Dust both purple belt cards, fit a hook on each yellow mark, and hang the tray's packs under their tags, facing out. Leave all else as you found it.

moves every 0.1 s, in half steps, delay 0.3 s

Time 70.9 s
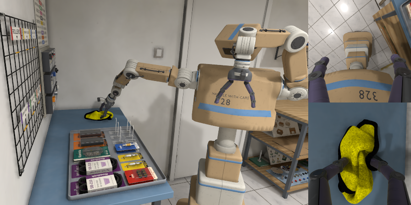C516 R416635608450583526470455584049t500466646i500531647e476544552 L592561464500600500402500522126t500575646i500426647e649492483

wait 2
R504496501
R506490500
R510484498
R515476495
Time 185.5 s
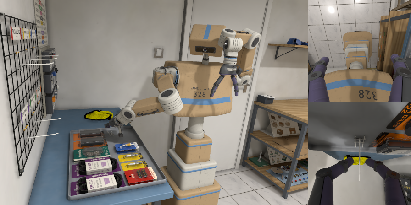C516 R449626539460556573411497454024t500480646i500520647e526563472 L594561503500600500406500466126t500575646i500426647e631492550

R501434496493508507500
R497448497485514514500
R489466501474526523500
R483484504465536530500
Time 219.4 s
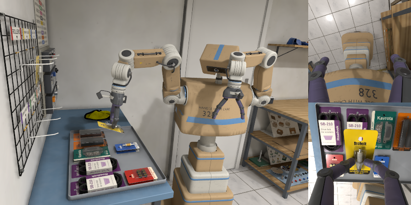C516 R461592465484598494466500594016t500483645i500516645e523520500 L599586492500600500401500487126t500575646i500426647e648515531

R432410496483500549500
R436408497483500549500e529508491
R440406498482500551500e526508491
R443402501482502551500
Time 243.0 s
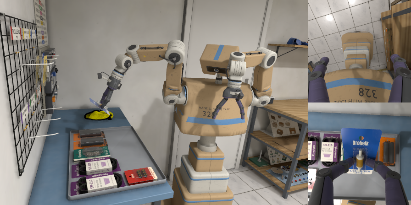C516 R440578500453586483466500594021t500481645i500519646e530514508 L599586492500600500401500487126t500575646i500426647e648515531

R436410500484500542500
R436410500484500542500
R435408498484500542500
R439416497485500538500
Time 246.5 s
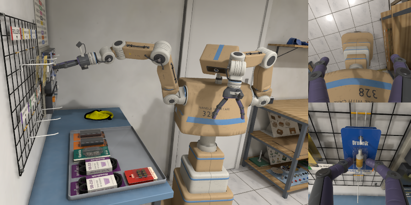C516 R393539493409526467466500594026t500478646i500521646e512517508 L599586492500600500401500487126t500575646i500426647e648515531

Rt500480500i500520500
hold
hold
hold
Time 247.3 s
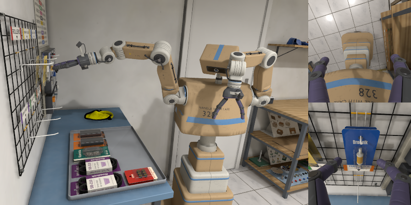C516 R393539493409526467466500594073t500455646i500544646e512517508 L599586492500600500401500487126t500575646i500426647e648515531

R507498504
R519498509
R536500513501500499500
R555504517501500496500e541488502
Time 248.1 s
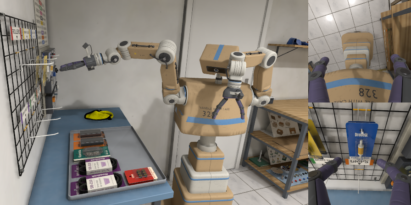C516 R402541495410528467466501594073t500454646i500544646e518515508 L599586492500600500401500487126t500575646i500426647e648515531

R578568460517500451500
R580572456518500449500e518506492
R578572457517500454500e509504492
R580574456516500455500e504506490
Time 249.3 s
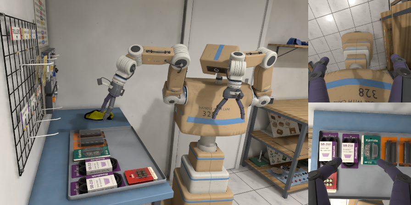C516 R454586470464593488466500594073t500454646i500544646e533519500 L599586492500600500401500487126t500575646i500426647e648515531

R578574457507500477500
R580574456504498480500e492526476
R578574457505498483500e496528475
R581574457503500484500
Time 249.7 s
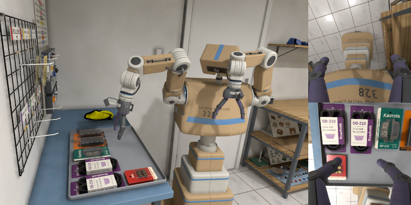C516 R471603460483598495467499594073t500454646i500544646e532524495 L599586492500600500401500487126t500575646i500426647e648515531

R576570460503500487500
R567564466502500489500
R552548471
R537530482498500496500
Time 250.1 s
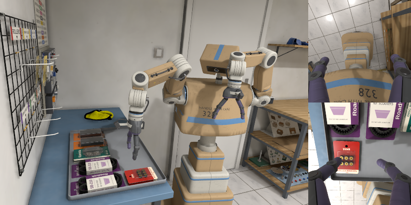C516 R488620451495600499466499594073t500454646i500544646e532530489 L599586492500600500401500487126t500575646i500426647e648515531

R521514492500500497500
R510504498
hold
hold
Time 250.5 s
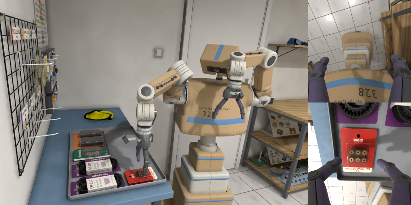C516 R498630445500600500466500594073t500454646i500544646e534536484 L599586492500600500401500487126t500575646i500426647e648515531

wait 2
R500502503
R500510503
R500520503
R500526503
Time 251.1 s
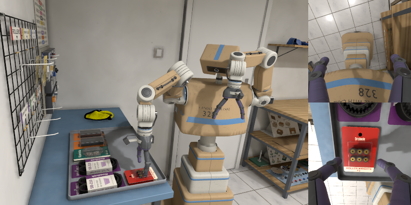C516 R498630445500600500466500594073t500454646i500544646e534537484 L599586492500600500401500487126t500575646i500426647e648515531

R500524503
R500520503
R501512501
R501506501
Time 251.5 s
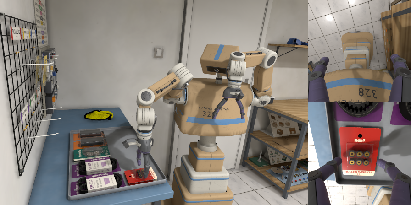C516 R498635445500600500466500594073t500454646i500544646e534539482 L599586492500600500401500487126t500575646i500426647e648515531

hold
hold
Rt500505500i500495500
R503502503
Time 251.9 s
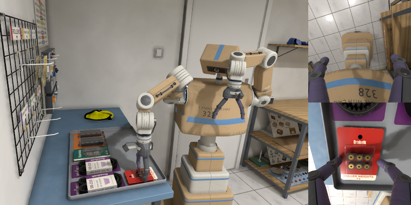C516 R498638445500600500466500594074t500455646i500545646e533541481 L599586492500600500401500487126t500575646i500426647e648515531

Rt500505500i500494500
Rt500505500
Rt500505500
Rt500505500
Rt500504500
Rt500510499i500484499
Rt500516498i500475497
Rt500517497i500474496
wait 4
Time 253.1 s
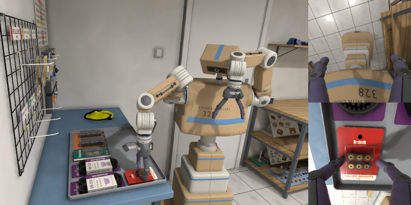C516 R498638445500600500466500594066t500460646i500542646e533541481 L599586492500600500401500487126t500575646i500426647e648515531

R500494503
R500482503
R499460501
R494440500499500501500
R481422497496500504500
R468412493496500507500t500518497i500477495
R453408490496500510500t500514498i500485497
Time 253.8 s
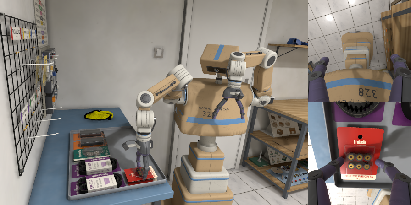C516 R497633444500600500466500594064t500460646i500540646e533538483 L599586491500600500401500487126t500575646i500426647e648515531

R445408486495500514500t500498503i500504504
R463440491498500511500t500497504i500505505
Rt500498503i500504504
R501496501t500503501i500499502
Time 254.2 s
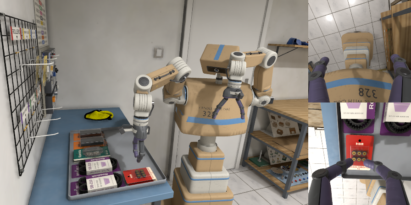C516 R489615442494600497466501594012t500483642i500512641e529530489 L599586492500600500401500487126t500575646i500426647e648515531

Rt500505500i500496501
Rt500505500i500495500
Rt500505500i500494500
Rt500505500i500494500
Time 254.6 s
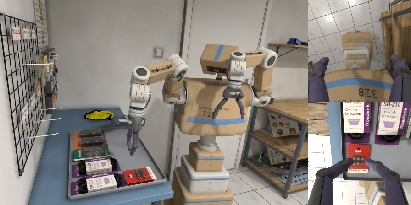C516 R485610441490599497466500594020t500481646i500517647e529530489 L599586492500600500401500487126t500575646i500426647e648515531

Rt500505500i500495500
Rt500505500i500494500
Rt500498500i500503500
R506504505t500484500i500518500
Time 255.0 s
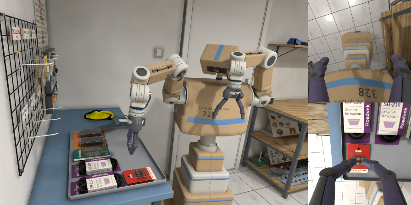C516 R485610441490599497466500594009t500486646i500512647e529530489 L599586492500600500401500487126t500575646i500426647e648515531

R513516506500500497500t500472500i500530500
R522536509502500494500t500470500i500532500
R533556511502500491500
R539566513504500490500i500511499
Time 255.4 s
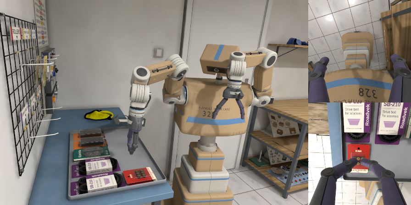C516 R486611441490599497466500594013t500484646i500513647e529530489 L599586492500600500401500487126t500575646i500426647e648515531

R539564513504500490500
R530548511501500493500
R519532509501502496500
R510514506
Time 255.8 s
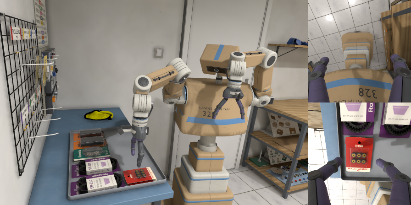C516 R493624443497600499466500594073t500455646i500544647e532536485 L599586492500600500401500487126t500575646i500426647e648515531

R504502504499500499500
hold
hold
R501504501
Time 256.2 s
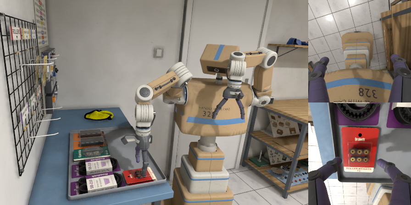C516 R497630444500600500467500594074t500454646i500545647e533538483 L599586492500600500401500487126t500575646i500426647e648515531

R501510501
R501520501
R500526503
R500524503
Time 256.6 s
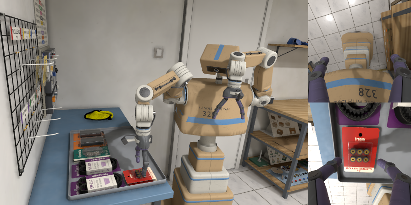C516 R497631444500600500467500594074t500454646i500545647e533538483 L599586492500600500401500487126t500575646i500426647e648515531

R500522503
R503514503
R503506503
hold
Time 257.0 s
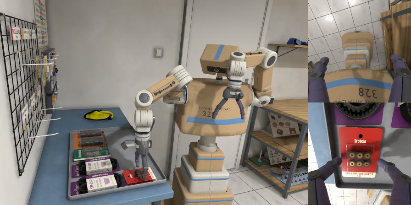C516 R496637444500600500467500594074t500454646i500545647e533542481 L599586492500600500401500487126t500575646i500426647e648515531

hold
Rt500505500i500494501
hold
Rt500505500
Rt500505500
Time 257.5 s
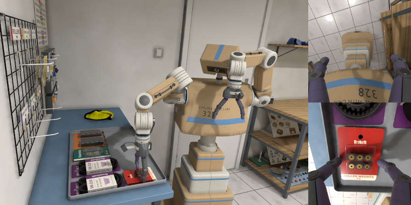C516 R496638444500600500467500594073t500455646i500545646e533543481 L599586492500600500401500487126t500575646i500426647e648515531

Rt500505500
Rt500505500
Rt500505500i500499500
Rt500505500
Rt500505500i500499500
Rt500505500
Rt500505500i500499501
Rt500502500i500495501
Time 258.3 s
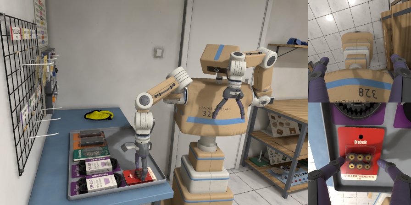C516 R496638444500600500467500594068t500461646i500545646e533543481 L599586492500600500401500487126t500575646i500426647e648515531

Rt500509499i500486500
Rt500515497i500477498
Rt500518496i500474496
hold
Ri500475497
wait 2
R502494504
R502482504
R497458503
R492438501499500501500
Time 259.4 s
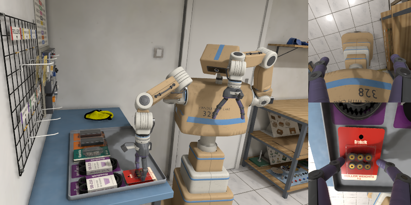C516 R496638444500600500467500594066t500461646i500544646e533543481 L599586492500600500401500487126t500575646i500426647e648515531

R480422496498500509500
R464412492497500513500
R447408488494500519500e487468523
R432408483490500526500
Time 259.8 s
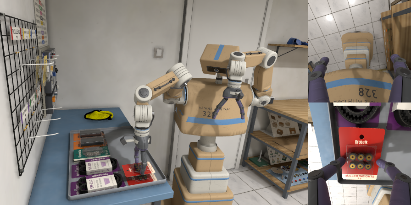C516 R494627444497600499467500594065t500462646i500544647e533537484 L599586492500600500401500487126t500575646i500426647e648515531

R427410480488498532500
R425408479487498536500
R427414480485500538500t500514498i500483496
R427412480485500541500t500513498i500486496
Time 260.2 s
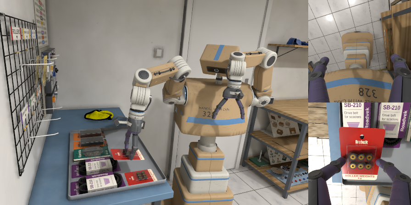C516 R479607439480598492466500594035t500475643i500527645e532531489 L599586492500600500401500487126t500575646i500426647e648515531

R441426485487500536500t500497504i500502504
R473462495493500520500t500496504i500505505
Rt500498503i500504504
R501498501t500503501i500498501
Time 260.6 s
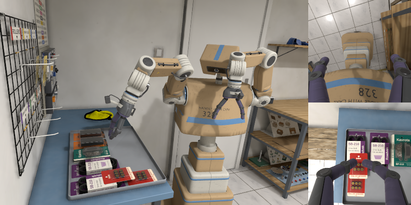C516 R464590435455588483466501594009t500487643i500512642e536530489 L599586492500600500401500487126t500575646i500426647e648515531

Rt500504501i500496501
Rt500504500i500496500
Rt500505500i500495500
Rt500505500i500495500
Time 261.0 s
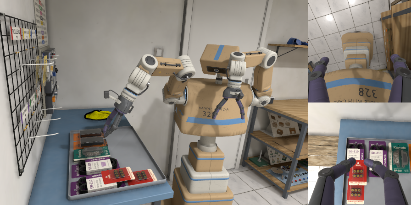C516 R462589434452586482466500594013t500485646i500515647e537531489 L599586492500600500401500487126t500575646i500426647e648515531

Rt500505500i500495500
Rt500505500i500495500
R503498503499502499500t500489500i500510500
R504502504496510496500t500477500i500523500
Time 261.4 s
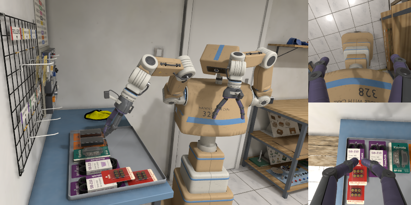C516 R462589434452586482466500594002t500491646i500510647e537531489 L599586492500600500401500487126t500575646i500426647e648515531

R507510507492520491500t500468500i500533500
R512520508488534484500t500473500i500528500
R515530508483550477500
R519536509479562473500
